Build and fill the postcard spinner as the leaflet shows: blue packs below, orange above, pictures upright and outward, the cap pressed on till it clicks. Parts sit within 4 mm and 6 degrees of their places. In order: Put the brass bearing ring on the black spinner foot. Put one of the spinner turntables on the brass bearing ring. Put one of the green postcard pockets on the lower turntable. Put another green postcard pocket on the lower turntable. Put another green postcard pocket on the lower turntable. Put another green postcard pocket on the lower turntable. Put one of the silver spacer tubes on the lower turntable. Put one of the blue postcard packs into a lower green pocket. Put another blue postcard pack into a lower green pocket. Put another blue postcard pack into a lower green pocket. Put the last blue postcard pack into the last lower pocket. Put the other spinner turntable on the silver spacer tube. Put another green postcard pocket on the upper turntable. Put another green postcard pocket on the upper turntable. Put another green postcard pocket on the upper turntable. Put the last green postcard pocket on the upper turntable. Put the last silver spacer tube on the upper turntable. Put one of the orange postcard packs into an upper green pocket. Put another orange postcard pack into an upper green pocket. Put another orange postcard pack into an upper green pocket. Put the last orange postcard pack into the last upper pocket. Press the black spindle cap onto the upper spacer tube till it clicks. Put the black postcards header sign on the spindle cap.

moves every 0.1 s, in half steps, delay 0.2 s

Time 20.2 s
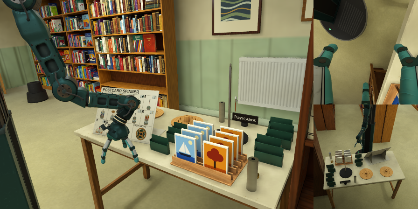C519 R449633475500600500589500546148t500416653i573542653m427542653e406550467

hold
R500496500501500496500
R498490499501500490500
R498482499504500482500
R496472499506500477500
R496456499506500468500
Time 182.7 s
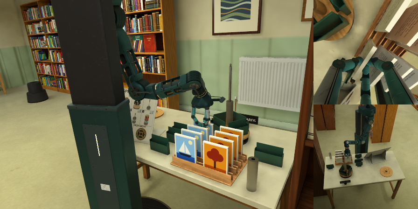C519 R545615503500600500438500422005t500483653i507504651m493504651e474569513

Ri486491491m512492492
Ri486490491m512491492
Ri487490491m512491492
R500498500i487490491m512491492
Ri487490490m512491491
Ri487489490m512490491
Ri488489490m512490491
Ri488489491m511490492
R500490500i488488491m511490492
R500474500i488488491m511489492
R500452500t500518491i489488490m511489491
R500430500i489488490m511489491
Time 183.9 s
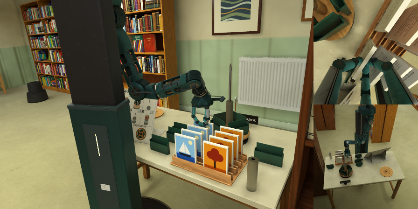C519 R545613503500600500438500422005t500483653i507504651m493504651e474569513

R503416502499498494500i489487490m511489491
R507410507495492487500i489487491m510489492
R517410514488484476500t500517492i484491489m515491490
R527410524480474463500
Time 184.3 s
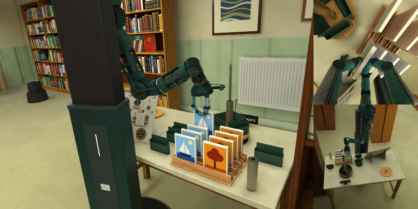C519 R546597504505600498440502420005t500483653i506504651m494504650e477568512

R532412528473468456500
R533418529468464452500
R537424524467464454500
R541428522463464456500
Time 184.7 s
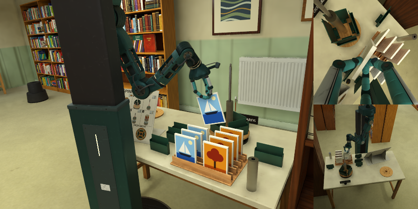C519 R555576509541590483462499407005t500482653i506504651m494504650e477568514

R543430519459464461500
R543432519455464463500
R545436520453466466500
R545438523452466468500
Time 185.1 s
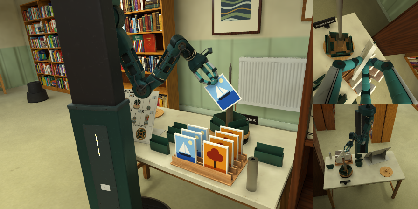C519 R565561513569567473485477404004t500482653i506504651m494504650e479568517

R544440524449466471500
R543440526447466471500
R542446530447466474500
R540450534445466478500
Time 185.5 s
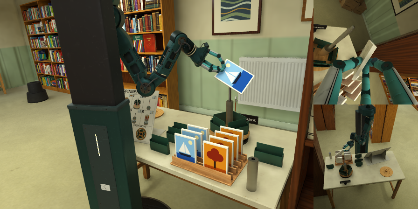C519 R573549517586543472498449414004t500482653i506504651m494504650e483567520

R538452537444466479500
R536456543442466481500
R533460546443466484500
R529466548443466486500
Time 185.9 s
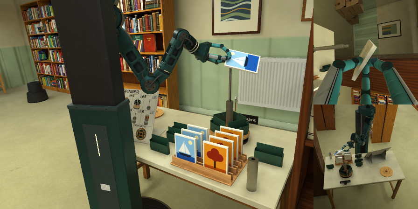C519 R582538525596520482506419442004t500482653i506504651m494504650e487565524

R527472549442468488500
R524480549441468490500
R521484552440466491500
R517490552440466494500
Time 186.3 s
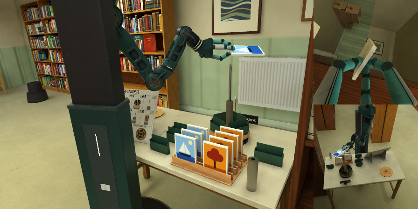C519 R588532536600507500507402483004t500482653i506504651m494504650e491562527

R515498550441468497500
R512506548441468500500
R510512544440468501500
R507518542440468504500
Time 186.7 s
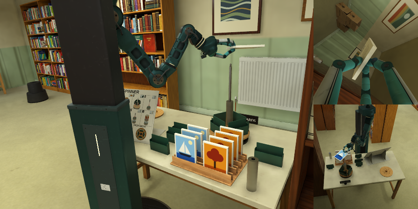C519 R592532547597510521504404527004t500482653i506504651m494504650e495560531

R504524540441470507500
R500528534440470508500
R496532529440470511500
R492536524442468515500
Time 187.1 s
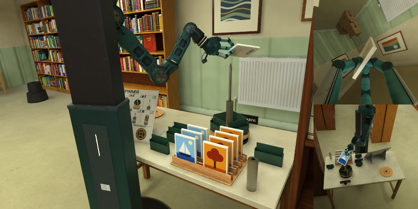C519 R593537556590527535497425566004t500482653i506503651m494504650e498557535

R490540517443470518500
R486544512443470521500
R482546504444472524500
R478548499446474528500
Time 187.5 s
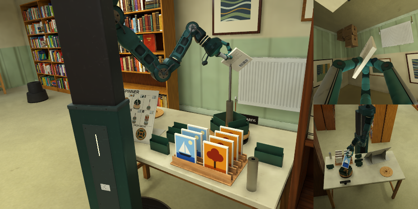C519 R590546560576553537487457589004t500482653i506503651m494504650e500555539

R474550491447474533500
R471554486450476538500
R467558481453480545500
R464560479458486548500
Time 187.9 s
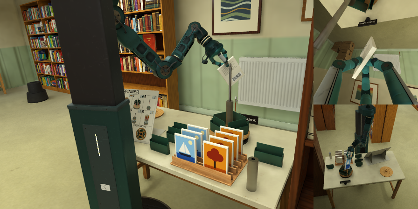C519 R585558558554581523475489596004t500482653i506503651m494504650e502552543

R464566479465490546500
R470572483474494536500
R479568488484498523500
R489552495492500511500
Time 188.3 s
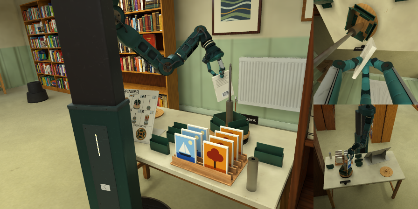C519 R577573553524597503468505595004t500482653i506503651m494504650e504550545

R497530498
hold
R500502500
hold
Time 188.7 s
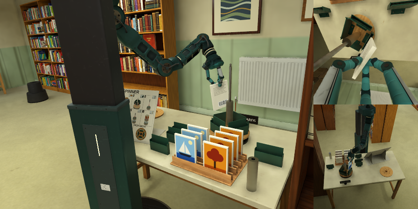C519 R575580552518598500468506594004t500482653i506503651m494504650e503551545

R500498500500498500500
hold
hold
R496510499502502497500
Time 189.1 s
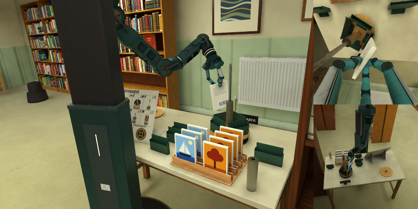C519 R575580552518598500467506594004t500482653i506503651m494504650e503551545

R494520498505502496500
R496528499
R500528497501500498500
R501528496
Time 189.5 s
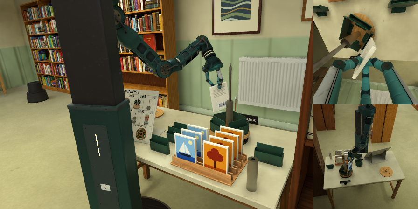C519 R575584552520598502468505595004t500482653i506503651m494504650e501553544

R502528494
R500526493
R499520494
R495514497
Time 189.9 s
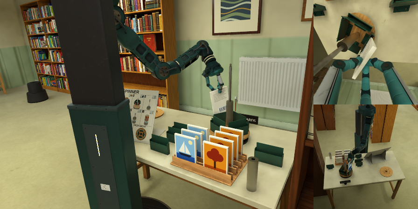C519 R575590551520598502468505595004t500482653i506503651m494504650e499554543

R491512496
R488508496
R490504497
R500502500498500506500
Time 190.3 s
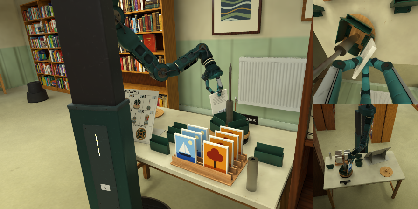C519 R573593550520598502468505595004t500482653i506503651m494504650e498556542

R509502504495500511500
R520502507494500515500
R523508509494500518500
R521512508494500515500
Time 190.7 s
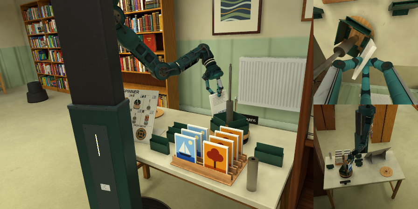C519 R575594551514599499468505594004t500482653i506503651m494504650e502552543

R515516506495500511500
R510524507498500506500
R508530506
R505532503
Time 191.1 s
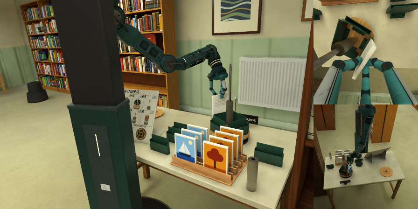C519 R578598552504600496467505594004t500482653i506503651m494504650e509545546

R502528504
R500524503
R502518501
R500510500
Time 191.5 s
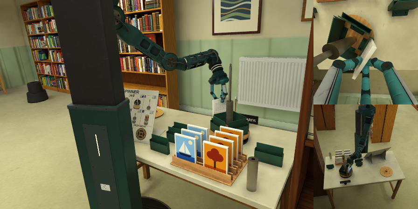C519 R579604553504600496467505594004t500482653i506503651m494504650e510544547

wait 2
Rt500509496i492495495m508495495
Rt500499500i499500500m501500500
R498500499i501500500m499500500
Rt500499500i501501500m499501500
Rt500499499i502501499m498501499
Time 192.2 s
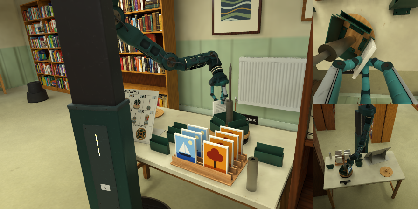C519 R579605553505600496467505594007t500480653i507504651m493504651e510544547

Rt500498500i502501500m498501500
Rt500492499i512507500m488507501
Rt500490499i514508501m485509501
Rt500494499m488507501
Rt500499500i507504501
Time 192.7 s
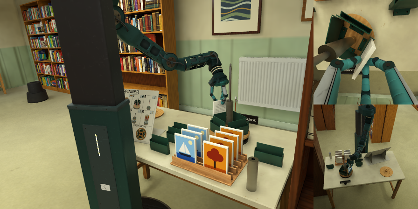C519 R579605553504600496467505594025t500473652i516509651m484509651e510544547

R500494500t500503500m498501501
R500480500
R500466500t500502500
R499460502501502498500
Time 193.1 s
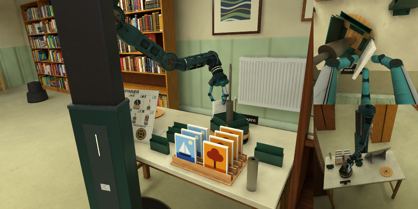C519 R579604553505600496467505594036t500473652i522513652m478513652e509544547

R497462500504504498500
R491474499512508494500
R484484496521514488500
R474484491530520479500
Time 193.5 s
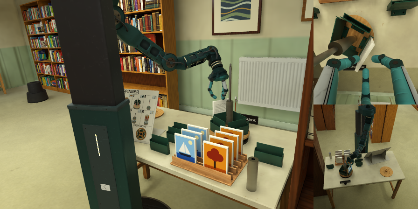C519 R579596553506600498469504595035t500474652i522513652m478513652e508546545

R469480488537528475500
R467476484541536473500
R471476479544542473500
R476478475543546474500
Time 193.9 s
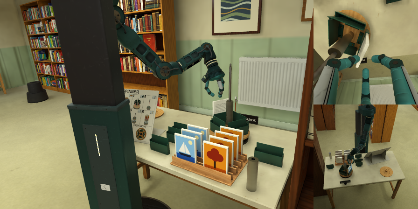C519 R574593552523596519485485598035t500474652i522513652m478513652e497558537

R481480472544548477500
R486480468542550479500
R487480463541554480500
R488482459540554482500
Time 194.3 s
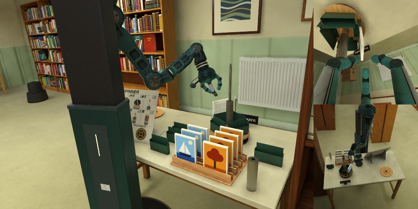C519 R570588547549580534512455589035t500474652i522513652m478513652e485565529

R488482455540554485500
R486484451539556486500
R485484450541556488500
R481486447540556489500
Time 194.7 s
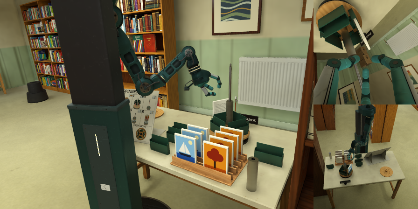C519 R568583538572562531535429562035t500474652i522513652m478513652e475570524

R481486444540556492500
R479490443540556492500
R478494442540556492500
R475496443541556495500
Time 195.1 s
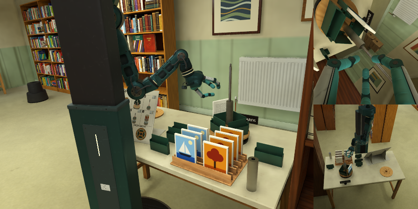C519 R564580526586550514546414521035t500474652i522513652m478513652e466572522

R472498443541558498500
R471502445543558499500
R469508448543556499500
R467510449542556500500
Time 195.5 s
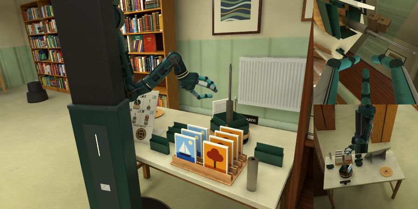C519 R558579512588546489541414470035t500474652i522513652m478513652e459573521

R467512454542556503500
R467516457542554503500
R468520459543554506500
R467522464544554507500
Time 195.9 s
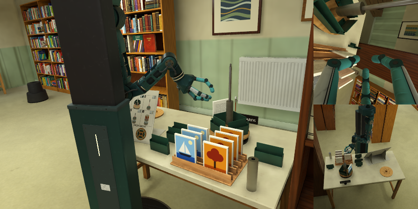C519 R550582501579554470522430432035t500474652i522513652m478513652e455573521

R469524468543554509500
R473528473543554512500
R475528477543554512500
R477530481544552514500
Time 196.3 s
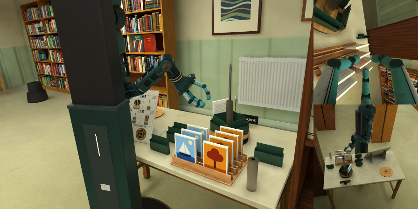C519 R544587495564567462498452412035t500474652i522513652m478513652e454573520

R479530485546552515500
R483528490544550517500
R486526492542548518500
R489522495537544517500
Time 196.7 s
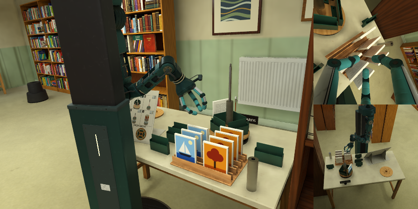C519 R539593491542585467466481408035t500474652i522513652m478513652e457573519

R491520499531536515500
R494518501523526512500
R496514502514516508500
R499508502508508503500
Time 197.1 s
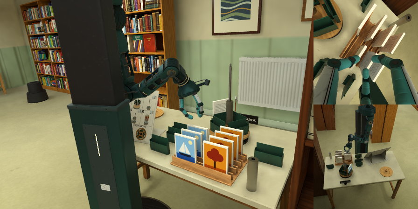C519 R536599491522596482440498420035t500474652i522513652m478513652e461572516

R500502500
hold
hold
R502514504
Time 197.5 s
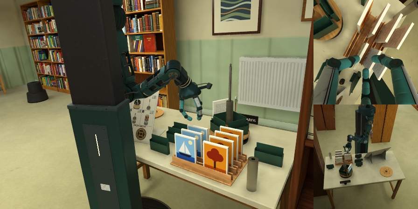C519 R536600491520597484437500422035t500474652i522513652m478513652e461572516

R503530507
R503546507497498500500
R503552507
R501548506
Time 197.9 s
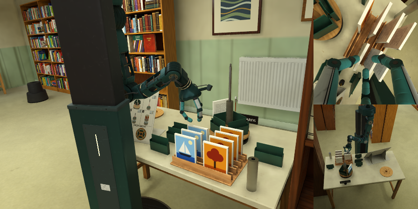C519 R536604492520597484438500422035t500474652i522513652m478513652e459573517

R500538500t500502500i498499500m502499500
R500528500t500505500i496498500m504498500
R500520500
R500510500t500505500i496498500m504498500
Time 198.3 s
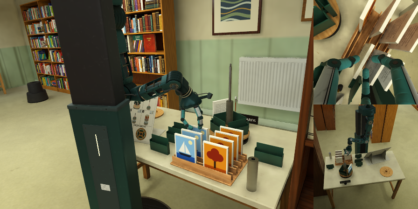C519 R537614492520597483438499421032t500476652i521512652m479512652e457573518

Rt500505500i496498500m504498500
Ri496498500m504498500
R500500500t500505500i496498500m504498500
Rt500505500i496498500m504498500
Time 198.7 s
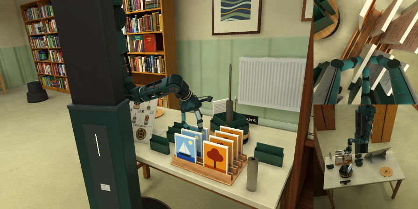C519 R537615492520596483438499421022t500481652i517510652m483510652e457573518

Ri496498500m504498500
Rt500499500i496498500m501500500
Ri495497500
Ri495497499
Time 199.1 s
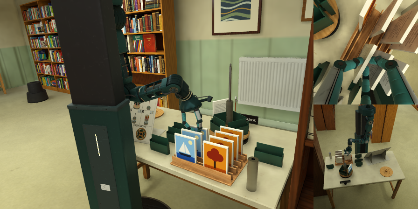C519 R537615492520596483438499421016t500484653i514508653m486508653e457573518

Ri494497499
Ri494497500
hold
Ri494496499
